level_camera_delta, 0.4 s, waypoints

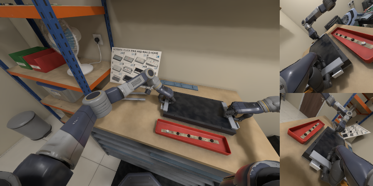R 512 473 294, -14 99 5, -94 -14 30, 12, tips 17 28 106, 17 66 107, 6 45 63, -10 43 56, -22 42 51. L 177 473 409, 17 99 -2, -93 17 32, 12, tips 17 -28 106, 17 -65 108, 6 -45 63, -10 -43 56, -22 -42 50. Base. Camera 515, 0 68 74, 100 0 0

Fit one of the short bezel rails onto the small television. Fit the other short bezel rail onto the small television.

R500497501500500500488t501509496i502489496m500500500r500500500l500499501 L501498501500500500488t501489496i502512495m500500500r500501500l501500501 B500500500
